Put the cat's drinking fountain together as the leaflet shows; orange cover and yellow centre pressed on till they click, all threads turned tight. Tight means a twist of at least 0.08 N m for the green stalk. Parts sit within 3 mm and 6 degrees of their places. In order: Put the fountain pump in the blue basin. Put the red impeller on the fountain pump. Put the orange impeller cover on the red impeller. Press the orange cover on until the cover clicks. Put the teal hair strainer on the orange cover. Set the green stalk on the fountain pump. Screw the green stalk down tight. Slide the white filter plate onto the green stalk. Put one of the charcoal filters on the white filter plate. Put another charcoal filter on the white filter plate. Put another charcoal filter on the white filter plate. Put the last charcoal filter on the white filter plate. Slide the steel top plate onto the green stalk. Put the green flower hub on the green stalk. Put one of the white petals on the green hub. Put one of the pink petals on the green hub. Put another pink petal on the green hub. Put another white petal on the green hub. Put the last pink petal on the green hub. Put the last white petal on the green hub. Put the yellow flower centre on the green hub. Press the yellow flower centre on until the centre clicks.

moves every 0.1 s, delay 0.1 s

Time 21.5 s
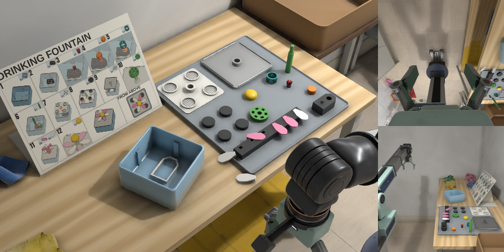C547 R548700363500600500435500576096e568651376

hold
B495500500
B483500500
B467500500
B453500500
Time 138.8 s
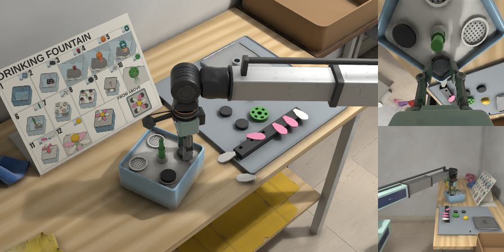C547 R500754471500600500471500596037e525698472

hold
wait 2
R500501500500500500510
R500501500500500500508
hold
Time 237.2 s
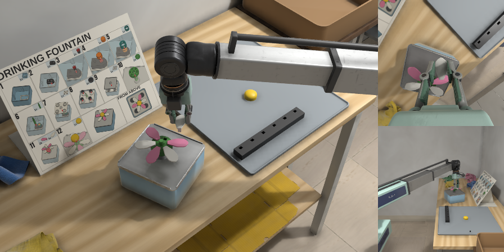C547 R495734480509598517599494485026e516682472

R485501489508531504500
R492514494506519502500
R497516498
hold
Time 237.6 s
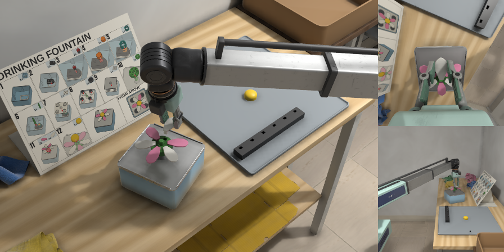C547 R490735476512597522588500453026e509683465

hold
hold
hold
R499502500500498499500
R498503501501496499500
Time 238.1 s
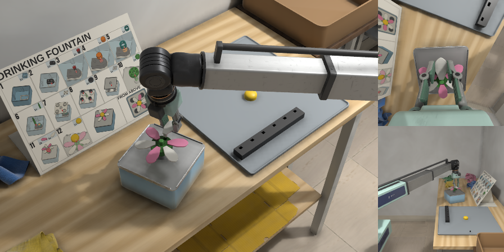C547 R490736476512597522588500452026e508683465

R498505501501495499500
R498506501
R499507500
R499508500
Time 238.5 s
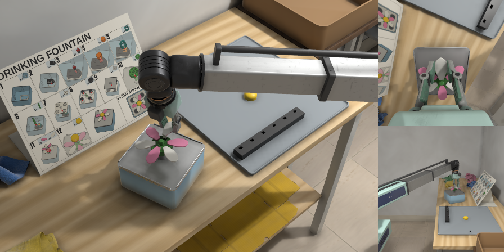C547 R490737476512597523590500456026e508685465

R500508500500499500500
R500508500
R500507500
R500507500
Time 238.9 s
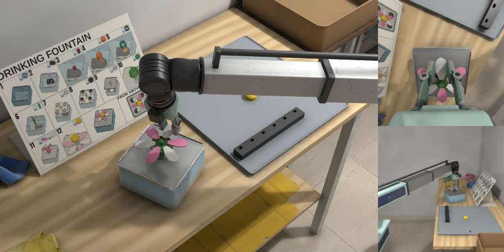C547 R490740476512597523590500457026e508687465

R500506500
hold
R500502500
hold
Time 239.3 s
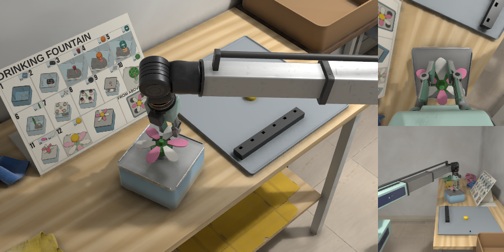C547 R490741476511597523590500457026e508688465

hold
R500501500500500500510
R500501500500500500507
hold
hold
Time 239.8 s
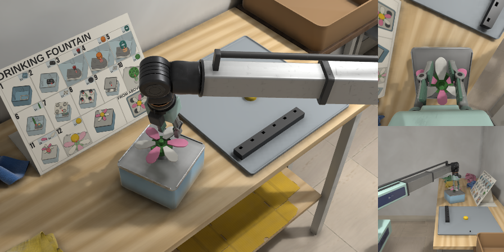C547 R490742476511597523590500457035e508689465

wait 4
R500500500500500500467
hold
hold
hold
